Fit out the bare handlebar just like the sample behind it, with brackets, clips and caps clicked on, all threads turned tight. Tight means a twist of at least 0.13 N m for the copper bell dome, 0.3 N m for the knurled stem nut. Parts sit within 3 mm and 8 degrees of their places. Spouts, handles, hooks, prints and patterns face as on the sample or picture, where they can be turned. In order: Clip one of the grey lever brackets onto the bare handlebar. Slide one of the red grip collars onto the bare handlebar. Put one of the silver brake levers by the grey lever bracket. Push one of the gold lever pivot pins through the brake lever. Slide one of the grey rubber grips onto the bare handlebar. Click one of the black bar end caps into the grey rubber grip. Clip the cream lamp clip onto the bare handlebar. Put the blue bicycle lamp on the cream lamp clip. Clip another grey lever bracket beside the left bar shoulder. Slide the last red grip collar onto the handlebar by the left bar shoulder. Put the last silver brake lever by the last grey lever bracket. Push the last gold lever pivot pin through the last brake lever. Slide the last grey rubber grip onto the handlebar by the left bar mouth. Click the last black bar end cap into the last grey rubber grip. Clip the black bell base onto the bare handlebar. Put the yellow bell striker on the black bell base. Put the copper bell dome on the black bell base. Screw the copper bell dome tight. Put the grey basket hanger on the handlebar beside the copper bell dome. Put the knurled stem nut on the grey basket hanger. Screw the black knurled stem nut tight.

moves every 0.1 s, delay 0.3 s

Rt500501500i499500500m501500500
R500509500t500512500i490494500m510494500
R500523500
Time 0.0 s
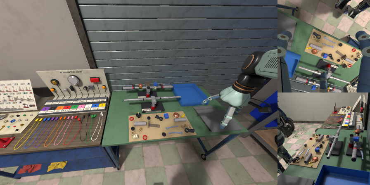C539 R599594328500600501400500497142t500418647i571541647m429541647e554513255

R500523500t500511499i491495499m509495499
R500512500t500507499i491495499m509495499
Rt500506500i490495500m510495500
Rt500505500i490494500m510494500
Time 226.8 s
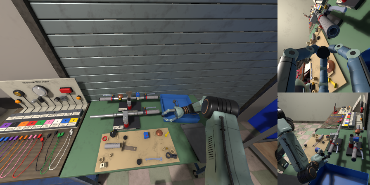C539 R551656372403524490523597506025t500478646i517510646m483510646e584582321

R496501503
hold
hold
hold
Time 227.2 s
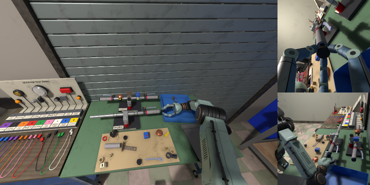C539 R550657382402517489517598502025t500478646i517510646m483510646e584596323

R492502497500497502500
R485504495499494504500
R487504496499495503500
R492501498
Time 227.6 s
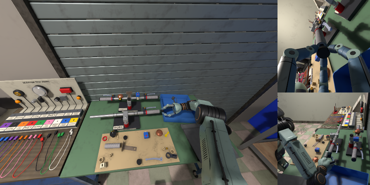C539 R550657382402517490517598502025t500478646i517510646m483510646e583595323

R496499501
R496498502
R497499501500503502500
R498501499500506504500
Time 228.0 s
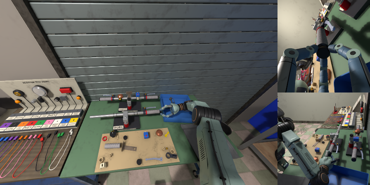C539 R546658380402514484513599503025t500478646i518510646m483509646e581599324

R499502498500505504500t500516492i482489490m516489491
R497501498t500515493i484490491m514490492
Rt500513494i486491493m512491494
hold
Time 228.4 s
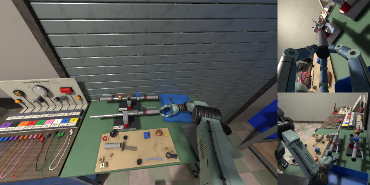C539 R544657381401511488510599502025t500478646i517510646m483509646e581598324

R500501500
Ri487491493
Rt500516493i484490491m516490491
R498500500t500524487i475484483m525485483
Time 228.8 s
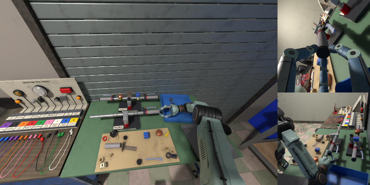C539 R544658380401509489509600502025t500478646i517510646m483509646e581597324

R495500499t500529483i469481476m531481476
R493501499t500531481i466479473m534480473
R492501499
R490501499i466479473m533479473
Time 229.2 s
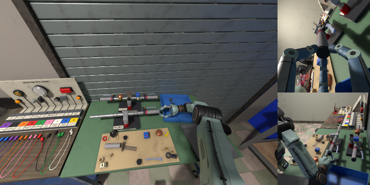C539 R543658380401509489509600502024t500478646i517510646m483509646e581597324

R489501499
R489501499t500528484i465479472m535479472
hold
hold
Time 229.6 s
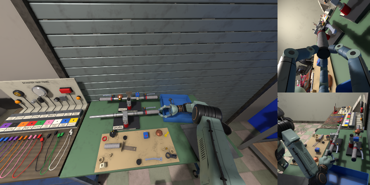C539 R542657380401508490508600502023t500480645i517510646m484510645e580596324

R487502499
R484502498
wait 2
R482501498
R480501498
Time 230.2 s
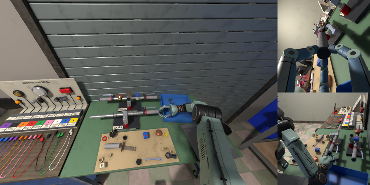C539 R541657380401508490508600502023t500480645i517510645m484511645e579596324

hold
hold
hold
hold
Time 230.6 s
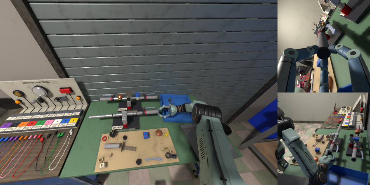C539 R540657380401509490508600502023t500480645i517510645m484511645e579595325

R494501499
R500501500
R501501500
hold
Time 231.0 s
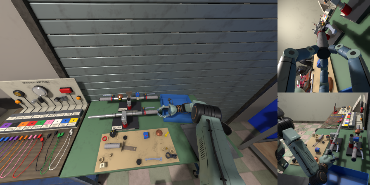C539 R539657380401509490508600502023t500480645i517510645m484511645e578595325

hold
R499501500t500515493i480489489m519488489
R498501500t500501500i499500500m501500500
Rt500498500i502501500m499501500
Rt500497500i503502500m497502500
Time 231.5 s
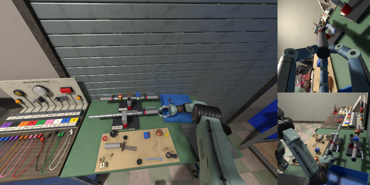C539 R541657380401509489509600502023t500479645i517510646m484510645e579596325

Rt500496499i503502499m497502499
hold
Rt500498500
Rt500500501i503502501m497502501
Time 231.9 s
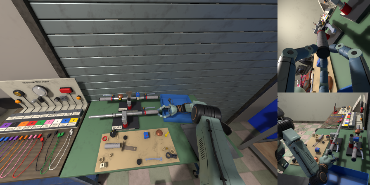C539 R541658380401509489509600502029t500476646i519511646m482511646e579596325

Rt500499501m496502501
Rt500499501
R501500500i502501501
Ri501501500
Rt500499500
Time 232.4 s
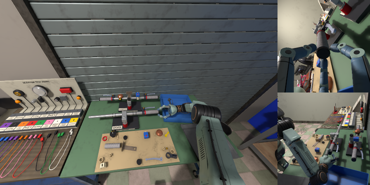C539 R540658380401509489509600502037t500473646i523513646m478514646e579596325

hold
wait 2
R503500500
R515498501
R525498503
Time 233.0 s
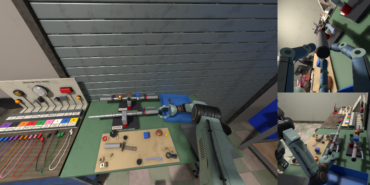C539 R541658380401509489509600502040t500472646i524514646m476515646e579596325

R519498502
R506500500
R500500500
hold
